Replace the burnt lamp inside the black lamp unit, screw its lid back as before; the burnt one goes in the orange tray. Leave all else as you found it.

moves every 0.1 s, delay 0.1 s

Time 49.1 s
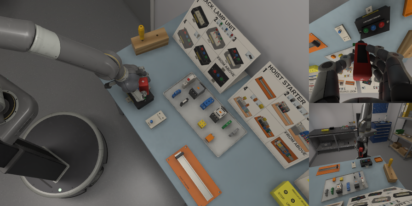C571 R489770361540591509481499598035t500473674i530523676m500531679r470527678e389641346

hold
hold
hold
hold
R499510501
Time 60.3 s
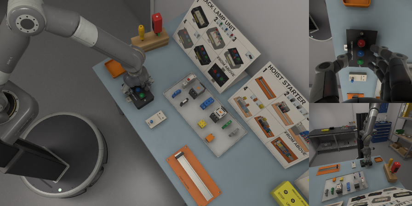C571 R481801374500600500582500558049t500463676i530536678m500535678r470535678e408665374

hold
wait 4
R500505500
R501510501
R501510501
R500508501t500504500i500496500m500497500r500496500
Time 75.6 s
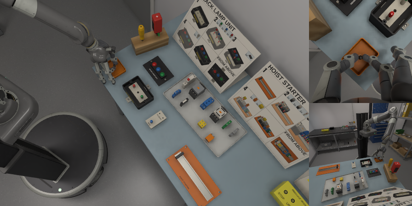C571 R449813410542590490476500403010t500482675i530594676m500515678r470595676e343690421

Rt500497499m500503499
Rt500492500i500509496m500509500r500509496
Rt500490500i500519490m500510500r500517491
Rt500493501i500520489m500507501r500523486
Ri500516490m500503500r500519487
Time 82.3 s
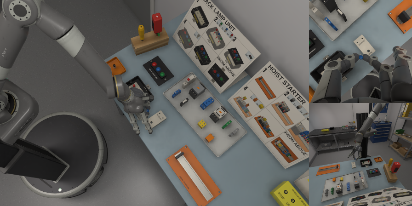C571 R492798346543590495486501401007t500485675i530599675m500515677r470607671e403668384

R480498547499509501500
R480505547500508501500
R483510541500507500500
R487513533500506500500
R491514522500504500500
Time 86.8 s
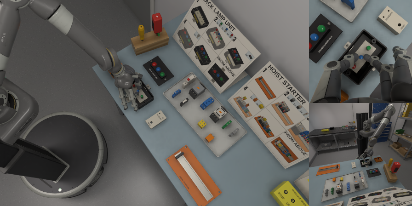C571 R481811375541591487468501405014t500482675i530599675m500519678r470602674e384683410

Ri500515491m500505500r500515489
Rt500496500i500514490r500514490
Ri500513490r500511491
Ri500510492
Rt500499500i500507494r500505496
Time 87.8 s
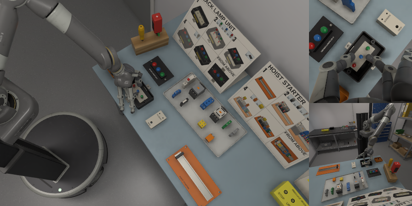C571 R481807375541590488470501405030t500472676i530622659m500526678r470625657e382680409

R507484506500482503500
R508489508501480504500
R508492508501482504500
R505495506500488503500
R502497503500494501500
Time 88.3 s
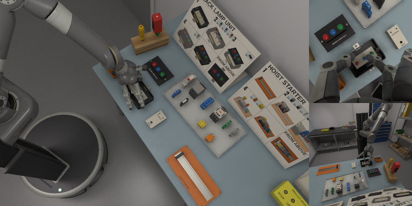C571 R484799379537593500500500400030t500472676i530622659m500526678r470625657e387669398

hold
hold
hold
hold
hold
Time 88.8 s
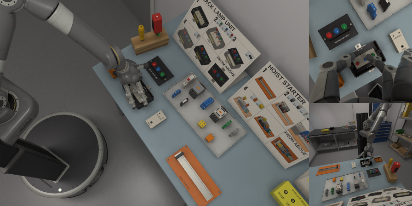C571 R485799380537593502505500400030t500472676i530622659m500526678r470625657e388668397

Rt500490504i500499501m500509503r500495504
Rt500469507i500488509m500530506r500486511
Rt500448504i500476515m500545504r500474517
Rt500445498i500476515m500554498r500472517
Ri500479510m500539494r500478511
Ri500488505
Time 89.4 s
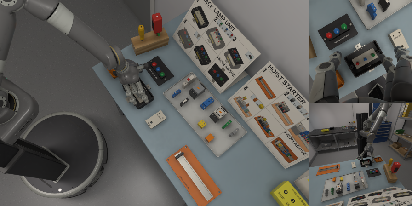C571 R485799380537593502505500400131t500422681i530600674m500577682r470598675e388668397

Rt500489495m500508497
Rt500494497i500498501
R501499501500499500500t500501498i500494501m500496500r500496500
R504495507500491502500t500510499i500487500m500488500r500488500
R507490514500481503500t500511500i500488500m500488500r500488500
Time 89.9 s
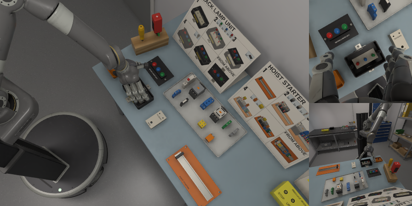C571 R485798380536593503508500400152t500410676i530587678m500587678r470588678e388668397

R509488515499475504500t500510500i500489500m500489500r500489500
R509489515498473505500t500508500i500489500m500489500r500489500
R509491514498472505500t500507500i500488500m500489500r500489500
R509492513498472504500t500506500i500489500m500489500r500489500
R509492513498472504500t500507499i500489500m500489500r500489500
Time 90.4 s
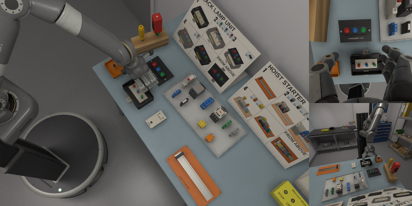C571 R489793389524596515555499416121t500424677i530568678m500568678r470568678e395665389

R509494513497472504500t500508499i500488500m500489500r500489500
R510497513496472504500t500508499i500489500m500489500r500489500
R511499513496472503500t500509500i500488500m500489500r500489500
R511501512496472502500t500510500i500488500m500488500r500488500
R511502512496473502500t500511500i500488500m500488500r500488500
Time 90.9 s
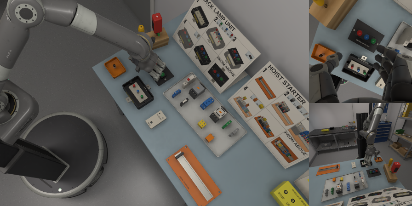C571 R495791396508598516591499458094t500435676i530551678m500552678r470552678e405669384

R512505512496473502500t500511500i500488500m500488500r500488500
R512508512496472501500t500511500i500490500m500489500r500489500
R512510511495472500500t500510500i500495500m500495500r500495500
R512511511495472499500t500511500i500496500m500495500r500495500e513522505
R512513511496472499500t500512500
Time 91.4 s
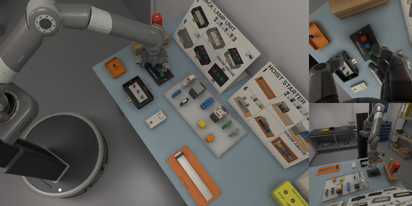C571 R501795402499600509599500511065t500449676i530537678m500538678r470538678e414679383

R512515510496473498500t500512500
R511516508496475498500t500505499i500496499m500496499r500496499
R509516508497478498500t500503500i500499500m500500499r500499500
R506514505498486498500t500502500
R503511501499494499500i500501500m500501500r500501500
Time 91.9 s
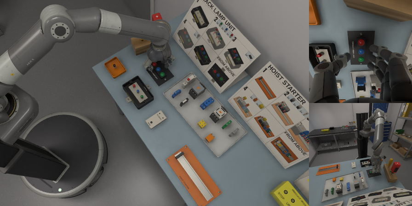C571 R507803407499600501583500555051t500460676i530534678m500534678r470534678e421691385

R500509500t500502500i500501500r500501500
R500508500
R500508500
R500508500500500499500
hold
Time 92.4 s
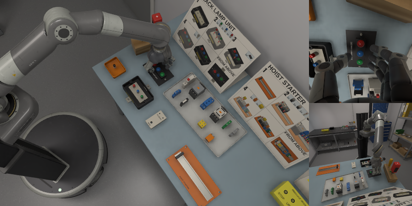C571 R507808407500600500582500558050t500462676i530535678m500535678r470535678e422694385

hold
hold
R500500500
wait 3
R500505499
R500509499
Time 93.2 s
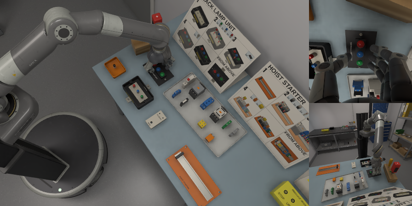C571 R507809407500600500582500558050t500462676i530535678m500535678r470535678e422694385

R501510500
R501508500t500504500i500496500m500497500r500496500
R499508500t500512500i500488500m500489500r500488500
R499507500t500512500i500488500m500489500r500488500
R500504500t500502500i500499500m500500501r500499500
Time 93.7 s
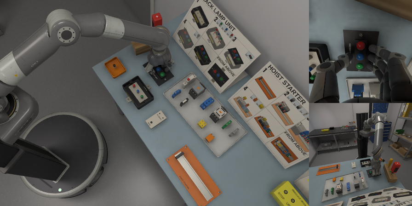C571 R507814407500600500582500558039t500468676i530529678m500530678r470529678e423697386

Rt500505499i500498499m500499500r500498499
Rt500507498i500497499m500498499r500497499
Rt500511497i500494499m500494499r500494499
R500500500m500495499
Ri500495499r500494499
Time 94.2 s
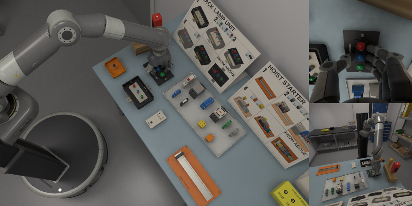C571 R508815407500600500582500558030t500473676i530525678m500526678r470526678e423698386

Rt500509497m500496499
Ri500495499
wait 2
R500496500
R500490500
R499484499
R496481496
R489479488500500501500
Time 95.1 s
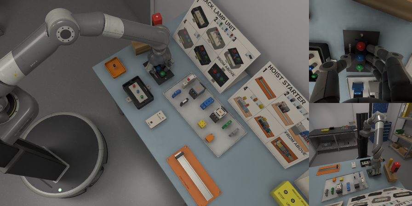C571 R507811407501600500582499558030t500473675i530525678m500526678r470525678e422695385

R481478478
R475478469e482461492
R471480464e480460490
R470486463e482465487
R472492465e485471486
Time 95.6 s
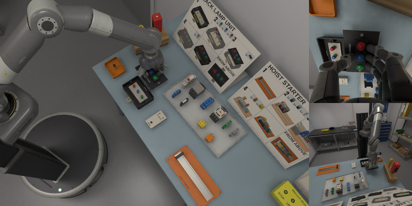C571 R497800393501600501582499558030t500473675i530525678m500526678r470525678e414677381

R474497466e488477487
R476502468
R482506476
R489508485
R495510493
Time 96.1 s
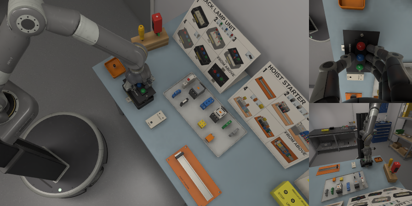C571 R483799376500600501582499558030t500473675i530525678m500526678r470525678e409665374

R498509499
R500508500
R500507500
R500504500
R500501500500500499500
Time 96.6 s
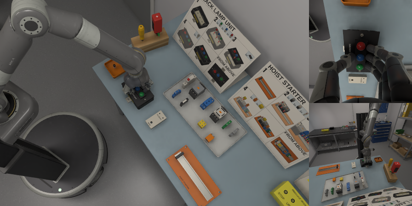C571 R481804374500600500582500558030t500473675i530525678m500526678r470525678e410666374

hold
hold
hold
R500500500
R499501500
R499502500
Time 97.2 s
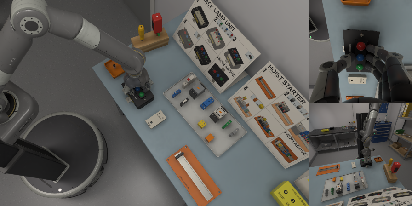C571 R481805374500600500582500558030t500473675i530525678m500526678r470525678e410666374

R500502500
R500502500
R500503500
R500503500
R500502500
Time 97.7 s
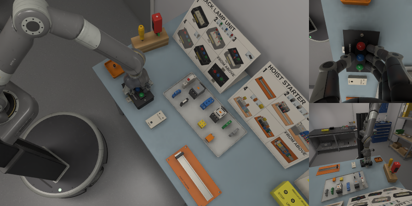C571 R481806374500600500582500558030t500473675i530525678m500526678r470525678e411667374

R500502500
R500502500
R501502500
R501502500
R500502500
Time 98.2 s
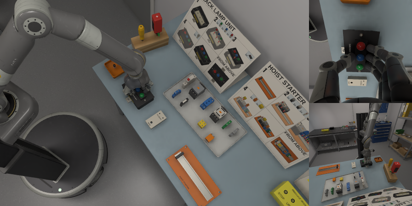C571 R482808374500600500582500558030t500473675i530525678m500526678r470525678e412668374

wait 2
Rt500504499i500497499m500498500r500497499
Rt500501500i500499500m500499500r500499500
Rt500498500i500502500m500502500r500502500
Rt500497500i500503500m500503500r500503500
Rt500496500i500504500m500504500r500504500
Rt500492500i500508500m500508500r500508500
Rt500483500i500514500m500513500r500515500
Rt500482500r500515500
